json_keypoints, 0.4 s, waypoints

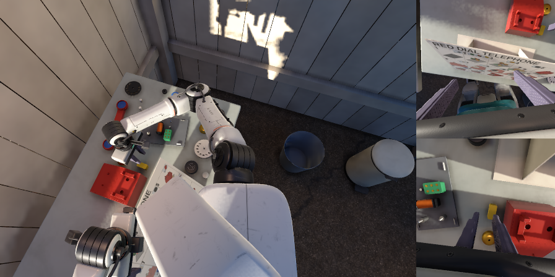R 401 -345 92, -3 0 -100, 34 94 -1, 31. L 303 -33 318, 0 0 -100, 0 -100 0, 128. Base. Camera 103 -60 1058, 2 -36 -93, -100 -3 -1
{"right": {"points": [405.0, -344.9, 212.0, 392.8, -369.1, 92.3, 409.9, -321.2, 91.7]}, "left": {"points": [302.6, -32.5, 438.1, 302.6, -106.5, 318.1, 302.5, 41.5, 318.1]}, "base": [0.0, 0.0, 0.000]}

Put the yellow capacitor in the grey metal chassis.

{"right": {"points": [408.1, -327.5, 184.4, 398.7, -351.1, 64.4, 417.0, -303.6, 64.4]}, "left": {"points": [302.4, -32.6, 437.9, 302.4, -106.8, 317.9, 302.3, 41.2, 317.8]}, "base": [0.1, 0.0, 0.000]}
